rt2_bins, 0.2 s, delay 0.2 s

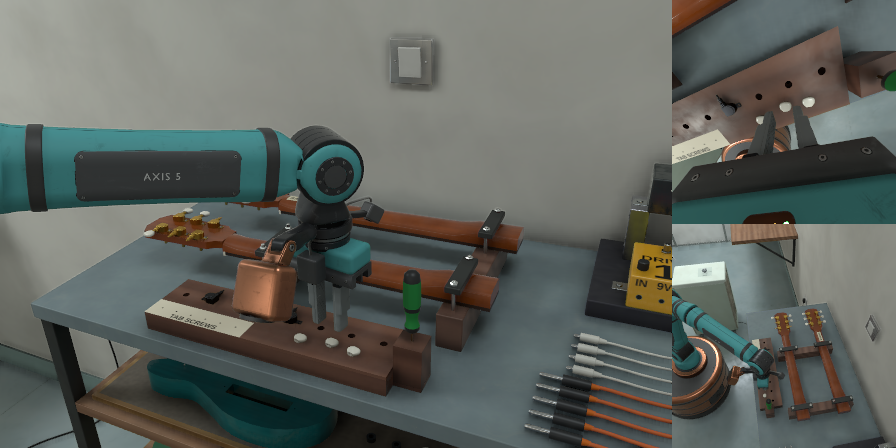R 579 -536 77, 0 1 -100, -21 -98 -1, 26. Base. Camera -72 -845 555, 83 37 -42, 39 -92 -4

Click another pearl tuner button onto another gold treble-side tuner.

0 128 128 128 128 128 128 195 128 128 128
